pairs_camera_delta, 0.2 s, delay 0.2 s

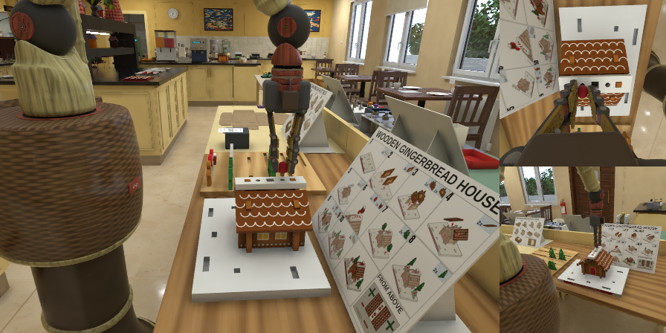R 74 -8 719, -1 93 36, -100 3 -8, 20. Base. Camera 445, 1 -94 -35

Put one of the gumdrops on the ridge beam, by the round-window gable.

position x=+1 y=+6 z=+1 rotation rx=-1.0 ry=+0.3 rz=+0.5 grip=-8 | base forward=+0 left=+0 turn_left=+0.0
